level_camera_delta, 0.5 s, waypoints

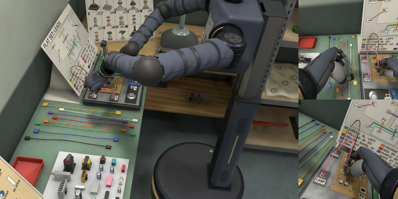R -145 1072 1340, -9 96 -28, -99 -6 13, 0, tips 16 37 124, 18 54 125, 7 45 63, -10 43 56, -22 42 51. L -154 956 1186, 15 86 48, 93 -30 24, 14, tips 18 -27 106, 17 -67 108, 6 -44 74, -10 -40 66, -21 -39 60. Base. Camera 1899, 5 65 76, 100 -7 0

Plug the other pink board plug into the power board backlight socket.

R500509501500500499500t502519493i502480491m500500500r500500500l501499500 L579570487472441492499t500500500i500500500m500500500r500500500l501500499 B500500500
